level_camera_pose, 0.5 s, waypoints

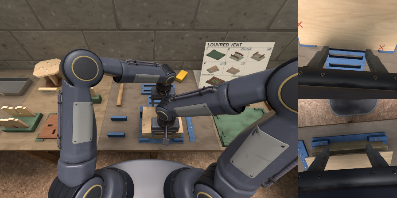R 66 597 236, 1 100 -2, -100 1 0, 81. L 67 595 405, 0 100 2, -100 0 0, 80. Base. Head 0 53. Camera 700, 0 80 60, 100 0 0
R517649309501600498400501500081 L517649351500600502400500500080 B500500500 E500500

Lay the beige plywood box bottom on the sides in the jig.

R516651310500600500400500501080 L517651349500600500400500501080
